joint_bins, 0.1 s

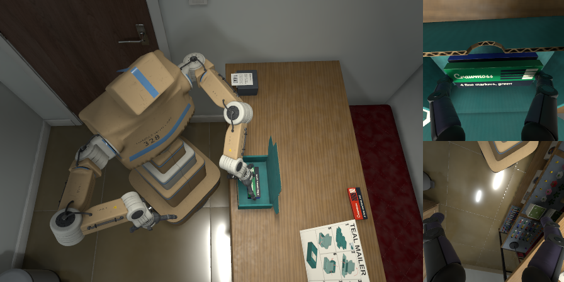R joints 126 45 -120 127 -72 17 108, 325 -295 160, 0 1 -100, 50 87 1, 126, tips 0 -94 133, 0 92 134. L joints 99 -6 -129 69 -66 1 121, 498 163 32, 27 26 -93, -70 72 0, 126, tips 0 81 142, 0 -81 142. Torso joints 465. Base. Camera 660 -249 1501, -29 27 -92, 73 68 -3

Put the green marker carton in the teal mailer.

128 128 128 128 128 128 128 255 128 128 128 128 128 128 128 128 128 127 128 128 128 255 128 132 127 128 121 126 128 128 128 128
